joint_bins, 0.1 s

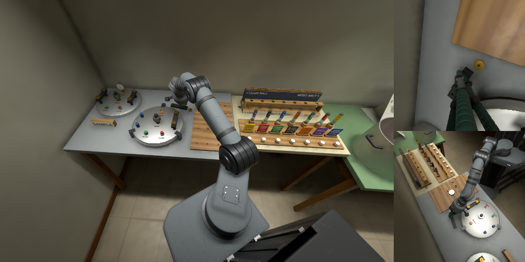R joints 45 -47 66 60 -42 39 79, 778 -180 31, 41 -28 -87, -84 -48 -25, 3. Torso joints 749. Base. Head -28 51. Camera 6 133 757, 55 -30 -78, -47 -88 0

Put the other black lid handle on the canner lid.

128 128 128 128 128 128 128 14 128 128 128 128 128 128
